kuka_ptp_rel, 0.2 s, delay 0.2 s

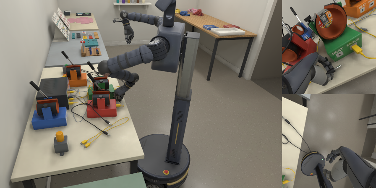R joints 86 70 -76 95 -81 113 -64, 441 -372 1132, -24 63 -74, -14 -78 -62, 28, tips 15 25 124, 24 68 126, 6 68 125, -10 40 66, -22 39 60. L joints 69 13 -131 113 -153 93 -21, 361 73 815, 6 -9 -99, -84 -55 0, 10, tips 15 -34 124, 24 -59 125, 7 -59 124, -10 -40 61, -21 -40 55. Torso joints 797. Base. Camera -131 1376 1711, 20 -83 -52, -96 -26 4

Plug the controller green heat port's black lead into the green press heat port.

L: PTP_REL {A1 -1.87, A2 -1.38, A3 5.07, A4 -0.73, A5 5.61, A6 6.29, A7 5.17}
L: GRIP(0.0)
L: SET_ring({ring_x 0.2, ring_y -0.2, ring_z -1.5})
L: SET_little({little_x -0.1, little_y -0.5, little_z -1.2})
